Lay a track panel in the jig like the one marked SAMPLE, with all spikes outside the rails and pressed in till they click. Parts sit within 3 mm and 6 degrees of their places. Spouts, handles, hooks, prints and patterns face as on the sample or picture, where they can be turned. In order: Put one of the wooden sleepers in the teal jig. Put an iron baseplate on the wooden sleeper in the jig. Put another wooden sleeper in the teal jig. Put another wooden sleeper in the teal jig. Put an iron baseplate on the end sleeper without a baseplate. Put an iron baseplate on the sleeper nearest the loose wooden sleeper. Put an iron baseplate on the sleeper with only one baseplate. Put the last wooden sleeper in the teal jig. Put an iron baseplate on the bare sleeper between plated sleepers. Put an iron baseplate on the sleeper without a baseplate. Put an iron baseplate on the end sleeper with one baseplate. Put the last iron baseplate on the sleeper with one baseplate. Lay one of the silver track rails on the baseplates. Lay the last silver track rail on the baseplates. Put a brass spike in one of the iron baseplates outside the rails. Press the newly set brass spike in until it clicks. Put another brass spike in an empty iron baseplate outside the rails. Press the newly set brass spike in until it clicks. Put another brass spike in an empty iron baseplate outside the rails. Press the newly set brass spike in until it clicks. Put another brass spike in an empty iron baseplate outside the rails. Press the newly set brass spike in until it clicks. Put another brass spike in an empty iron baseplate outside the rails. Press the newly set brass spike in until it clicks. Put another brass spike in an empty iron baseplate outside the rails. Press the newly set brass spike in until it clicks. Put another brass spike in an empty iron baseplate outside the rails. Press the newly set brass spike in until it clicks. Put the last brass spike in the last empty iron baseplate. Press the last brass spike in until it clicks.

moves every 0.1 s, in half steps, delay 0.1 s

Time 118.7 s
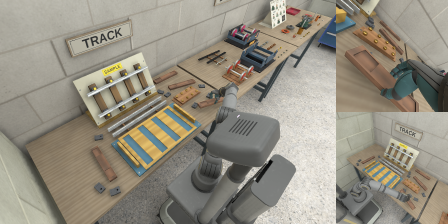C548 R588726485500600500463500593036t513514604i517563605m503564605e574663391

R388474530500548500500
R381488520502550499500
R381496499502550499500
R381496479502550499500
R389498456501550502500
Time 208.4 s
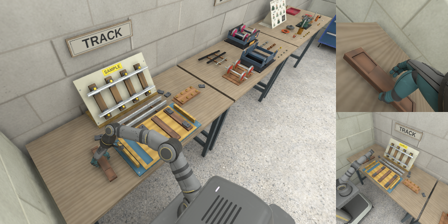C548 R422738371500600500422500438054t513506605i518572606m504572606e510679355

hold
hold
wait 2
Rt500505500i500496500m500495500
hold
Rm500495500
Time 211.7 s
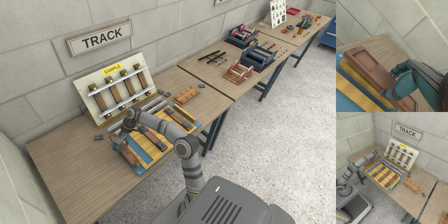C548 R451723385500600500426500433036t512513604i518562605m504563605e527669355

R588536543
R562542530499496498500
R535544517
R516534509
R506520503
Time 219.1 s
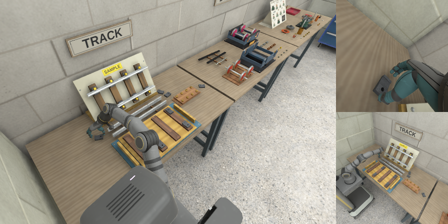C548 R406736412498600500403498475058t512504605i518575606m504575606e484678366

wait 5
R503512501500498500500
R503526501
R503530501499498498500
R503526501
hold
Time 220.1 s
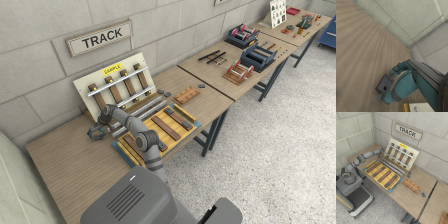C548 R406739412499600500404499474058t512504605i518575606m504575606e484679367

R500508500
hold
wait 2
Rt500503500i500498500m500497500
Rt500505500i500496500m500495500
hold
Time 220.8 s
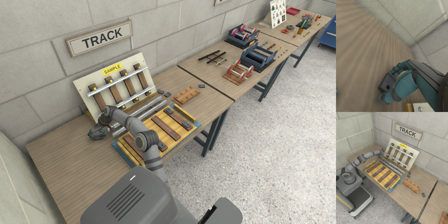C548 R406741412499600499404499474058t512504605i518574606m504574606e484680367

Rt500505500i500496500m500495500
Rt500504500i500496500m500495500
Rt500504500i500495500m500495500
Rt500499500i500495500m500499500
Ri500498500
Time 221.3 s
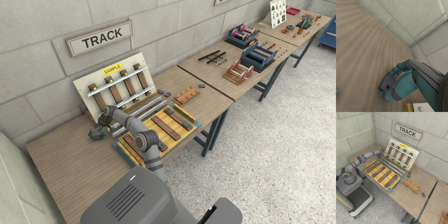C548 R406741412499600499404499474046t512509605i518568606m504568606e484679367

Rt501509499i500495499m500497499
Rt501520497i499490498m500493498
Rt502527495i499486498m500491498
Ri499486498
Rt502526495i500484497m500489498
R500494500
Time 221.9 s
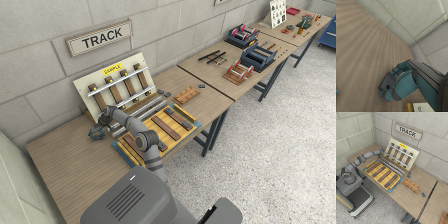C548 R406741412499600499404499474043t513511604i517566605m503567605e484680367

R500486500
R501476502
R503464501
R516452500500506500500
R535440501500514500500
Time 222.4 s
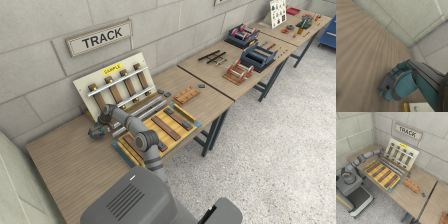C548 R406737413499600499404499474043t513511605i518566605m503566605e484679367

R568440504500524500500
R597448506500530500500
R622462506500534500500
R634474506500536500500
R638486506500536500500
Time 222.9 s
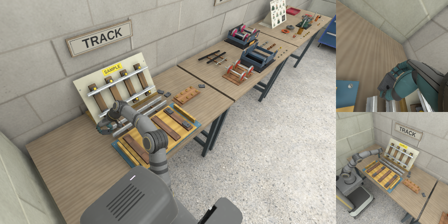C548 R422727413499600500400499491043t513511605i518566605m503566605e494668359

R640492505500538500500
R641496507500536500500
R641498507499536498500
R641500507499536498500
R641500507499536498500
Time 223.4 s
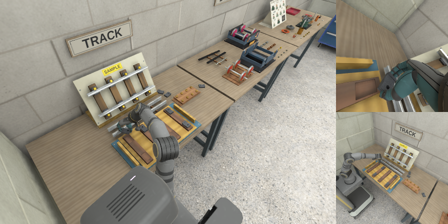C548 R451726415498600501402498517043t513511605i518566605m503566605e505657344

R640498505500536500500
R641498507498536501500
R639498508500538500500
R639500508499538498500
R638500506499536498500
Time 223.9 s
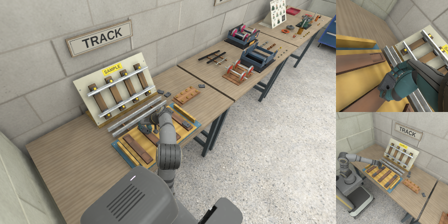C548 R479726416498600501409498542043t513511605i518566605m503566605e507653334

R640500505499536498500
R638502506500536500500
R634504506500534500500
R620508507500532500500
R601512506499526498500
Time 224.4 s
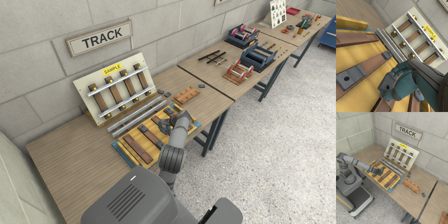C548 R508726417498600501423498564043t513511605i518566605m503566605e510653331

R571518504499520498500
R542522502499512498500t501526494
R519518501
R507510501
hold
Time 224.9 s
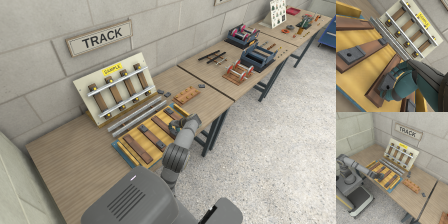C548 R520730417499600501430498572043t512511604i518566605m503566606e513654333

hold
R498500501
hold
R496504500502502499500
R496512500501502497500
R495514498503502496500
R496512500501502497500
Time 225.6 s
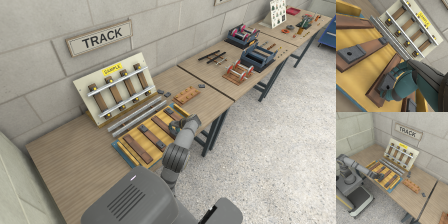C548 R520731417499600502431498572043t512511604i518566605m503566606e513654333

R498508501
R498508501
hold
hold
hold
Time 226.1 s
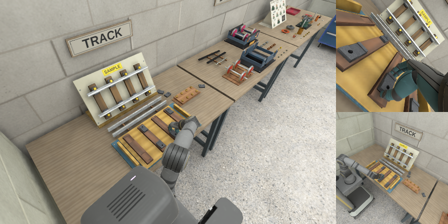C548 R519733417501600502432499573043t512511604i518566605m503566606e513654333

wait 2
R498502501t500513498i499492499m500495499
Rt501500500i500499500m500499500
Rt500499500i500501500m500501500
R500500500t500499500i500502500m500502500
R500498500t500499500i500503500m500503500
R500496500t500498500i500503500m500504500
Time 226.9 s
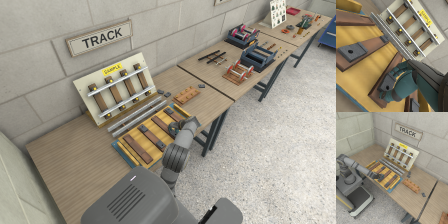C548 R519733417501600502432499573047t512508604i518568605m503568605e513654333

R499490503t500494500i500507500m500508500
R499484503t500495500i500505500m500506500
R494474506500502500500t500497500
R482468510500506500500
R455468527500516500500t501501500
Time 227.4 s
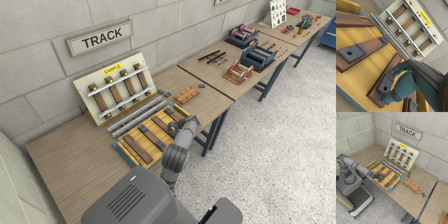C548 R519731417501600502432499573058t512503604i518574605m503575606e513654332

R425474546500524500500
R398482563500532500500
R384488571500538500500
R380492576502540499500
R376494578502542499500
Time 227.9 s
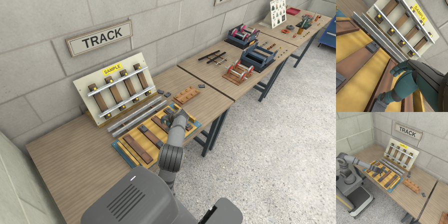C548 R505726426501600501445500583058t513504604i518574605m503575605e509653333

R374496574503540501500
R372496571503540501500
R368496559503540501500
R364496548501542502500
R361496529501542502500
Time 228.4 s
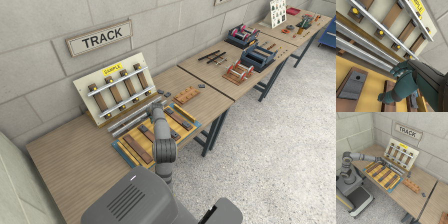C548 R480725441502600501470500595058t513504604i518574605m503575605e502656342

R361496508501542502500
R363496480502542499500e429516505
R369496453502542499500
R382496428502542499500
R395494409503542501500
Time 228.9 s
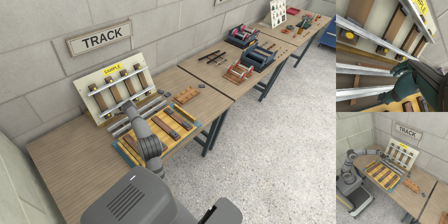C548 R452725441502600500498500600058t513504604i518574605m503575605e488660346

R405494395501542502500
R411496389500540500500
R419498390500540500500
R424498396500536500500
R438496413500532500500
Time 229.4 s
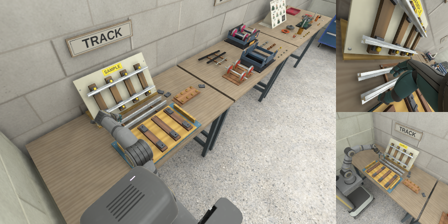C548 R432724421502600501527499596058t513504604i518574605m503575605e479659339

R453498435500524500500
R472498461
hold
R497500495
hold
